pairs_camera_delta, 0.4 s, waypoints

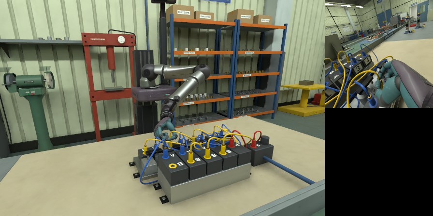R 37 143 705, 43 74 -52, -80 6 -59, 0, tips 21 37 103, 21 54 106, 7 44 70, -10 40 61, -20 39 55. Base. Camera 1212, -3 -97 -25

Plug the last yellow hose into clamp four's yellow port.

position x=+2 y=+15 z=+5 rotation rx=+0.5 ry=-0.1 rz=+0.3 thumb thumb_x=-2 thumb_y=+6 thumb_z=-1 index index_x=-1 index_y=-8 index_z=-3 middle middle_x=+0 middle_y=+0 middle_z=-5 ring ring_x=+0 ring_y=+0 ring_z=-3 little little_x=+0 little_y=+1 little_z=-3 | base forward=+0 left=+0 turn_left=+0.0
